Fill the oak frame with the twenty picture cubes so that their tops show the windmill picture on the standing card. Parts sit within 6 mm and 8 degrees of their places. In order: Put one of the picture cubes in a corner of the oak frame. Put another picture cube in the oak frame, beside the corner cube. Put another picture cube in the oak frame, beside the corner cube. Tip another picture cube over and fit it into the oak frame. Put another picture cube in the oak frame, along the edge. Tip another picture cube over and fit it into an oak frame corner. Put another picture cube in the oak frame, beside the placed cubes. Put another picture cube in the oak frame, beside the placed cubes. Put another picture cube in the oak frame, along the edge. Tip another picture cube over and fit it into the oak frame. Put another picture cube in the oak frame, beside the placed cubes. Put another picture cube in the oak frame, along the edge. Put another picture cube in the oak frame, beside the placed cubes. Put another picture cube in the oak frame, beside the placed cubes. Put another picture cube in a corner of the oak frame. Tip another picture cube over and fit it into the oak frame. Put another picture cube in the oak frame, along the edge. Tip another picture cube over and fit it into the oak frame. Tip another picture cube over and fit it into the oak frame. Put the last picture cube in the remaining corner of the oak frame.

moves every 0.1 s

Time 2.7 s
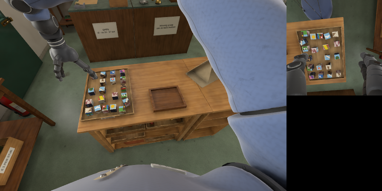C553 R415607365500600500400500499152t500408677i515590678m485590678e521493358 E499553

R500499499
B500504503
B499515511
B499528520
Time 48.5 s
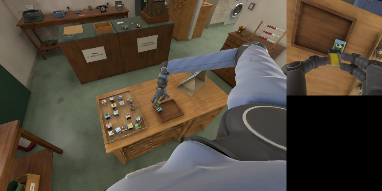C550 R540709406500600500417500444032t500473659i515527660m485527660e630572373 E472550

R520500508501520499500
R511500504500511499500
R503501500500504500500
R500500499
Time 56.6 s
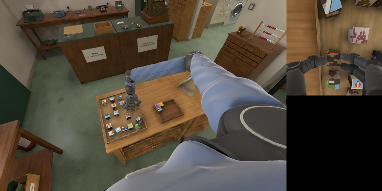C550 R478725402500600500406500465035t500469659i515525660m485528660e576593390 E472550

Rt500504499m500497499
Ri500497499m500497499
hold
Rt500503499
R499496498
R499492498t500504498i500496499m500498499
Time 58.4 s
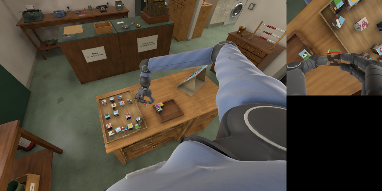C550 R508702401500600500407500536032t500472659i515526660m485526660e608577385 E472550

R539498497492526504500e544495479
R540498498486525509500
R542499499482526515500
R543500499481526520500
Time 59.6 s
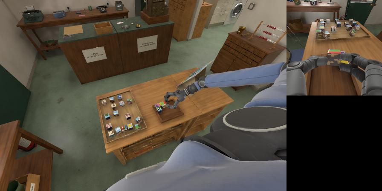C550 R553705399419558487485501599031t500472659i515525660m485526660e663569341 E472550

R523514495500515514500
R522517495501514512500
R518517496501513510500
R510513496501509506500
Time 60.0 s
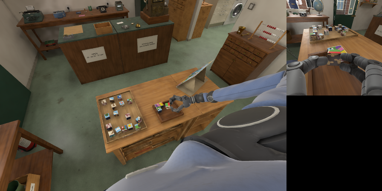C550 R562712398410543505506501600032t500472660i515525660m485526660e665574337 E472550

R504507497
R500503498501502501500
R499500499501501501500
hold
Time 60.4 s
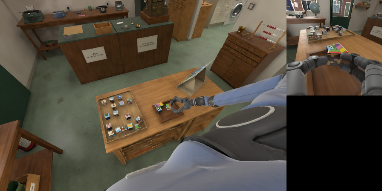C550 R564714398409541508509500600032t500472660i515525660m485526660e665576337 E472550

R500499499
hold
hold
R499506498t500507496
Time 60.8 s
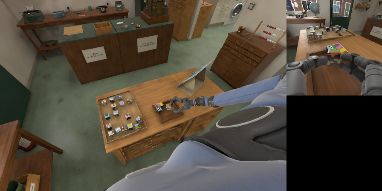C550 R564714398409541509509500600032t500472660i515525660m485526660e665576337 E472550

R498513497
R498516497
R499515498
R500511499
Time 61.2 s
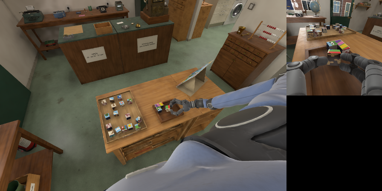C550 R563721397409540508509500600032t500472659i515526660m485526660e662583337 E472550

R500506499
R499503498
hold
hold
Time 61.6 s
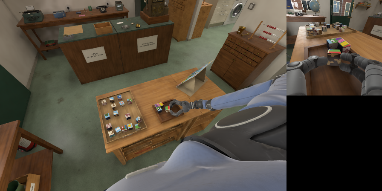C550 R563724397409541509509500600032t500472659i515526660m485526660e662584338 E472550

hold
Rt500504498i500497499m500498499
Rt500500501i500499500m500499500
Rt500498500i500502500m500502500
Rt500497500i500503500m500503500
Rt500495500i500505500m500505500
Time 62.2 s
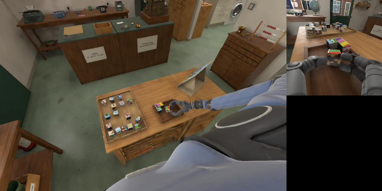C550 R563724397409541509509500600034t500470660i515527660m485527660e662584338 E472550

Rt500493500i500508500m500508500
Rt500493502i500509503m500509503
R500498499
hold
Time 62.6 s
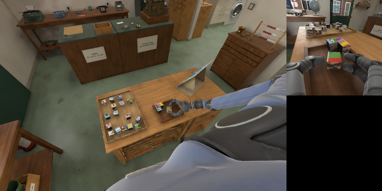C550 R563724397409541509509500600051t500463661i515536663m485536663e662584338 E472550

Rm500501501
hold
R499498499
R499495499
R500491499
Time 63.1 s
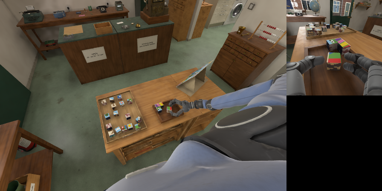C550 R563723397409541509510500600053t500462662i515537663m485537664e662584337 E472550

R500485499500500499500
R499476499500500498500
R499471499499500494500
R498473499499500489500
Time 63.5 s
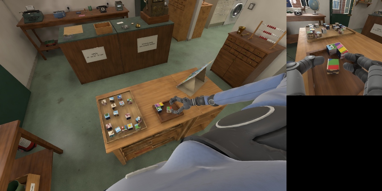C550 R563713398412547509510500599053t500462662i515537663m485537664e665574336 E472550

R497480499498500483500
R497488499497500476500
R497493499497500472500
R496495499497499470500
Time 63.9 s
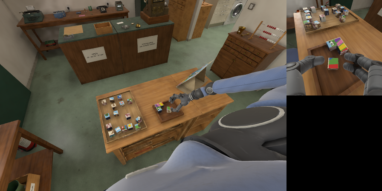C550 R563710398430571508511500599053t500462662i515537663m485537664e669561335 E472550

R495497499496499468500
R495498499496499467500
R495500499496499469500e475524530
R495505500497500471500e466530537
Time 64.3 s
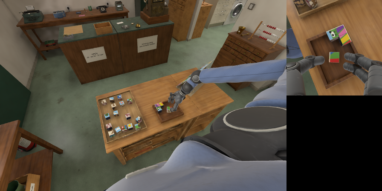C550 R563710397473596503510500599053t500462662i515537663m485537664e663566342 E472550

R495509501498500474500e463532537
R496512500498500480500e465529532
R497512499498500486500
R497508499499500492500
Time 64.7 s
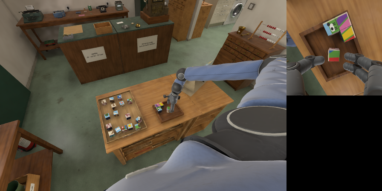C550 R562715397498600500510500600053t500462662i515537663m485537664e651576354 E472550

R499504498
R499501498
hold
hold
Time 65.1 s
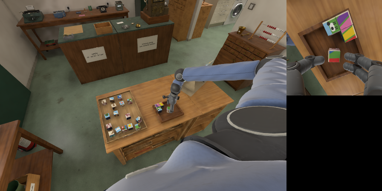C550 R562716397500600500510500600053t500462662i515537663m485537664e649578356 E472550

hold
R499508499500499499500t500502499i500499500m500499500
R499516498499498499500t500504498i500498499m500498499
R499514498t500504497i500497496m500497496
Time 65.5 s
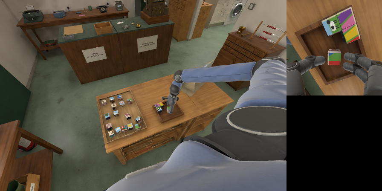C550 R562721397501600499508501600049t500464660i515536663m485536663e647581357 E472550

R499507499t500501500i500499500m500499500
R500502498t500502500i500498500m500498500
Rt500505499i500496500m500496500
Rt500505498
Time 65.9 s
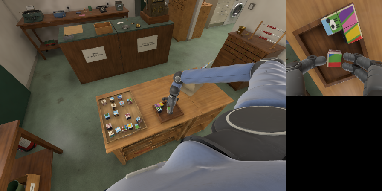C550 R562723397501600499508501600042t500468659i515533662m485533662e647582357 E472550

Rt500505497i500494496m500494496
Rt500504500i500500499m500500499
Rt500504500i500494499m500494499
Rt500498501
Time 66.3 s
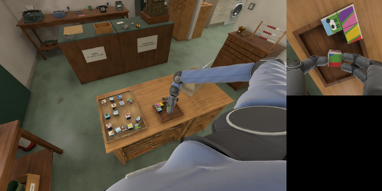C550 R562723397501600499508501600035t500472658i515530660m485530660e647582357 E472550

Ri500499500m500499500
Rt500500499m500500499
Rt500503499i500501499
Rt500504499i500498499m500498499
hold
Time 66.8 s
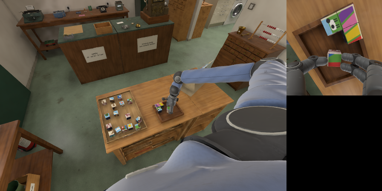C550 R562723397501600499508501600034t500472658i515528660m485528660e647582357 E472550

R499498499t500502500
R499493499
R499487499
R500478499500498500500t500502500i500498500m500498500
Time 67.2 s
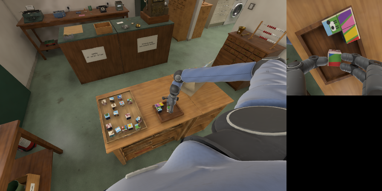C550 R562719397500600499508501600033t500472658i515527659m485527659e647581356 E472550

R500471498500496500500t500503499
R499473500500490500500i500497499m500497499
R498480502500481500500t500504498i500496499m500496499
R497489503500472500500t500505498
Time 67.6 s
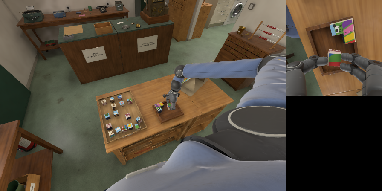C550 R562709398500600500485500599032t500472658i515527660m485527660e650576356 E472550

R497496504500464500500i500495499m500495499
R496498505500459500500t500506498i500495498m500495498e495499505
R496498505500456499500e495498506
R496498505500456499500m500494498e495498506
